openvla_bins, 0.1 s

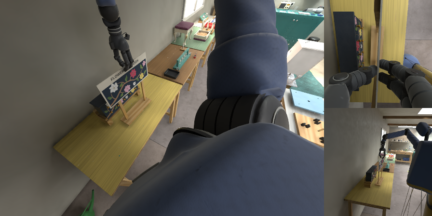R -226 -254 665, -1 60 80, 85 43 -31, 0, tips 0 -11 176, 15 9 178, -15 9 178. Base. Camera 861, 0 -60 -80

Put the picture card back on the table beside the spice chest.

124 132 125 128 127 125 0 128 128 128 128 128 128 128 128 128 128 128 128
